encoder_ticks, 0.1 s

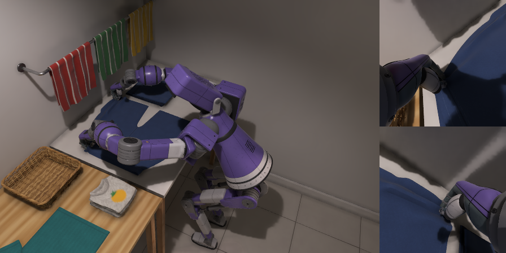R joints 127 19 -91 55 66 -59 43, 756 -111 836, 1 1 -100, 100 -1 1, 0, tips 15 45 121, 17 60 125, 4 57 124, -12 54 122. L joints -27 130 49 91 79 -41 48, 651 279 836, 1 0 -100, -100 1 -1, 0, tips 16 -46 121, 20 -61 125, 4 -60 125, -12 -56 122. Torso joints 264. Base. Camera -218 1071 2032, 27 -67 -69, -91 -42 5
3488,2268,1009,2670,2804,1372,2539,0,15,45,121,17,60,125,4,57,124,-12,54,122,1746,3530,2606,3081,2952,1577,2590,0,16,-46,121,20,-61,125,4,-60,125,-12,-56,122,264,0,0,2048

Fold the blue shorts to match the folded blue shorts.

3483,2265,1008,2663,2805,1373,2535,0,19,71,107,19,38,116,5,49,120,-12,54,122,1741,3532,2604,3077,2956,1578,2588,0,19,-70,108,20,-39,116,4,-52,121,-12,-56,122,263,0,0,2048
